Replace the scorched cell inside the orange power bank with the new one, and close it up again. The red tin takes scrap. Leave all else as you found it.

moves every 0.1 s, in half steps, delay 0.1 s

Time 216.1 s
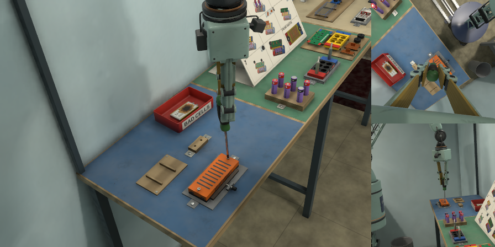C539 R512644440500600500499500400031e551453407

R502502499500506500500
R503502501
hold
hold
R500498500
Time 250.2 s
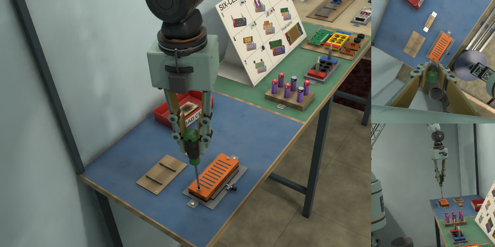C539 R492645412500600499592499462030e538454389

R499504503501582502500
R496504502502580499500
R496502502502576499500
R496502502502550499500
R501502502501520502500
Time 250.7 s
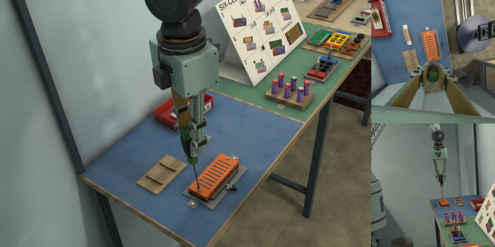C539 R491645413501600500545500411030e537454389

hold
hold
R500502500
hold
R500500500
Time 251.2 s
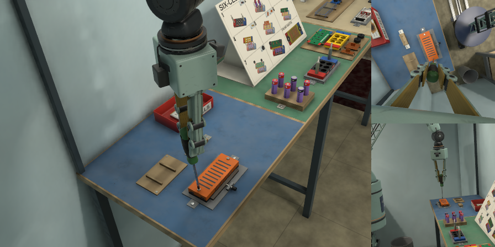C539 R491645413500600500541500409030e538454389

R500492500
R500486500500486500500
R499490498500454500500
R501498497500430500500
R501502497499422498500
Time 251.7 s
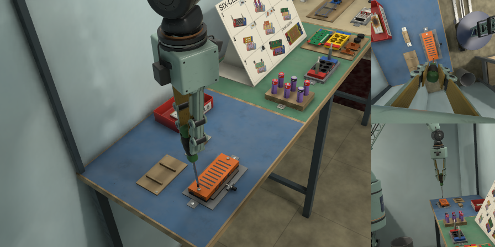C539 R491643412500600500561500421030e539453388

R501498497499420498500
R499500498499420498500
R504500500498420501500
R504500500498420501500
R504498500498420501500
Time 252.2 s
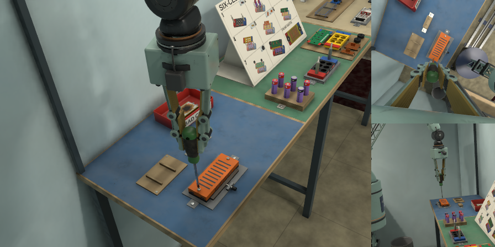C539 R492643412501600499599499485030e539453389

R500500500499420498500
R501500502499420498500
R504500498500420500500
R504500498500420500500
R503500501500418500500
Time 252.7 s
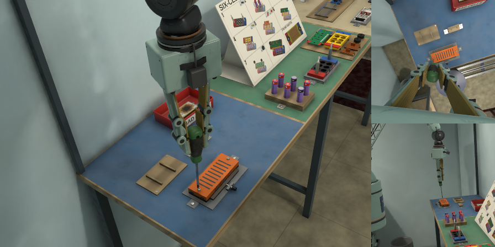C539 R493643412502600499582499557030e539453388

R499500503499416498500
R501498502499416498500
R503498501500416500500
R503500503500416500500
R503500501500418500500
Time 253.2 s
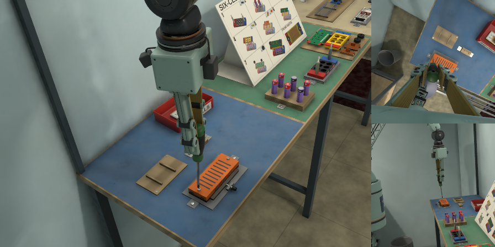C539 R493643412502600500516499599030e539453388

R499500503499420498500
R497500503499418498500
R497500503499416498500
R502500504498418501500
R502498504498420501500
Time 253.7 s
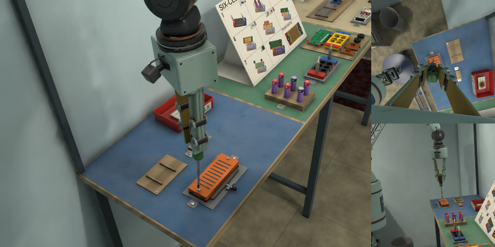C539 R493643413503600501442501581030e539453388

R499498503500420500500
R498500501500420500500
R498500501500420500500
R495500502499420498500
R496500500499420498500
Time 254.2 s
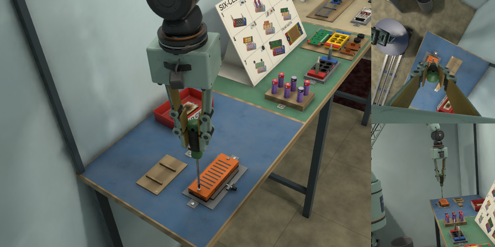C539 R492643414501600502402501519030e539453388

R496500500499420498500
R498498501498422501500
R498502501498436501500
R501512502498466501500
R500516500500502500500
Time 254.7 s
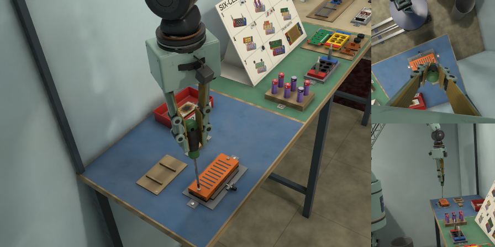C539 R491643414501600502411502454030e538454389

R504510500501542502500
R503504497503570501500
R504504500500582500500
R500504500499582498500
R504504498500582500500
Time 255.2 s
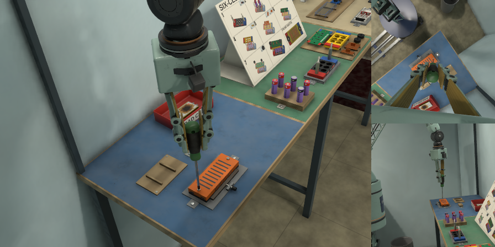C539 R492645414501600502400501502030e537454389

R504504498500582500500
R503504497500582500500
R501504497500582500500
R501504497500582500500
R501504497500582500500
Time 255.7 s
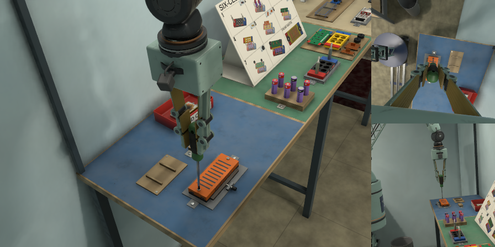C539 R493645413502600502429500571030e537454389

R502504499498584501500
R502504495501584502500
R502504495501584502500
R498504496500586500500
R499504498498586501500
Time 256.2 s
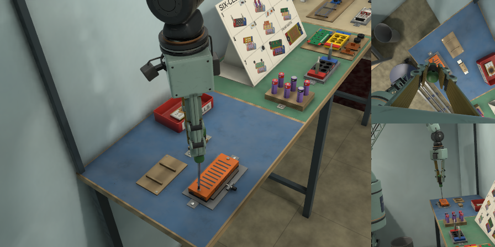C539 R493645412502600501499499600030e537454389

R499504498498586501500
R498504496501586502500
R497504497500586500500
R495504498500586500500
R497504499499586503500
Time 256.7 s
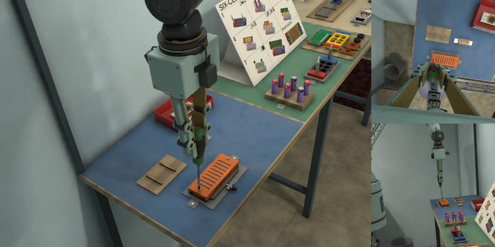C539 R492645412503600500571498570030e537454389

R497504497501586502500
R497504499501584502500
R496504500501582502500
R496504502501582502500
R496504502501582502500
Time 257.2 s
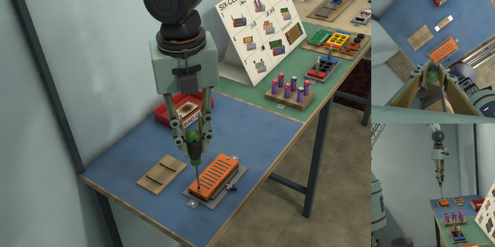C539 R492645412501600499600499500030e537455389

R496504502501582502500
R501502502502582504500
R496502502503580501500
R498502501503578501500
R496502502502578499500
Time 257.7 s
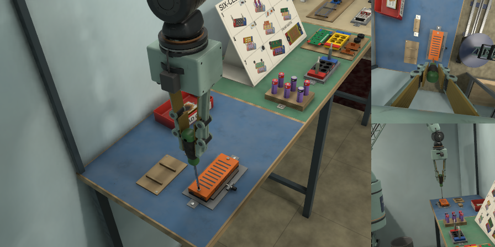C539 R491645412500600500573499431030e537454389

R500502504501568502500
R501502502501538502500
hold
hold
hold
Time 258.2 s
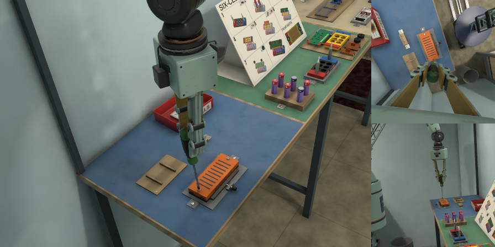C539 R491645412499600500541501409030e538454389

R498494501
R498488501500494500500
R499488498500466500500
R499496498499438498500
R501500497499424498500
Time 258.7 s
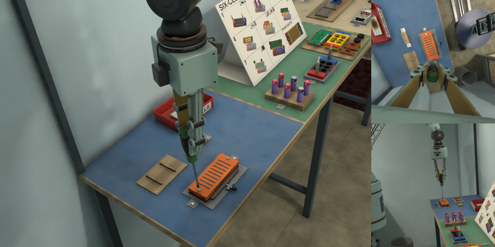C539 R491643412500600500557500418030e539453388

R502500499497422499500
R502500499497422499500
R504500500498420501500
R504500498500420500500
R504498498500418500500
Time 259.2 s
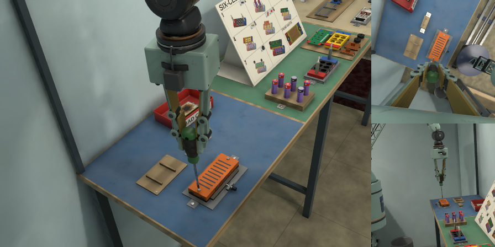C539 R492643412501600499598499478030e539453389

R502500499499416498500
R502500499499416498500
R500500500499420498500
R500498500499420498500
R503500503497418499500
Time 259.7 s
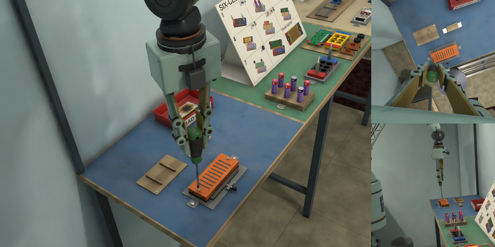C539 R492643412502600499585498553030e538454388

R508500503498416501500
R503500501500416500500
R503498501500416500500
R499500503499416498500
R500500504499416498500
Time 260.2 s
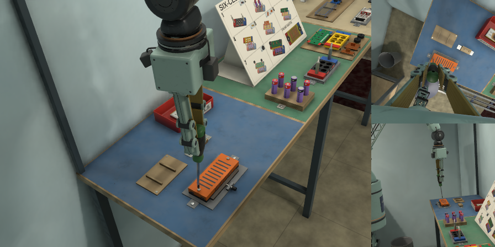C539 R493643412503600500521499598030e538453388

R499500503499416498500
R503500501500416500500
R501500502500416500500
R499498503500416500500
R496498502499418498500
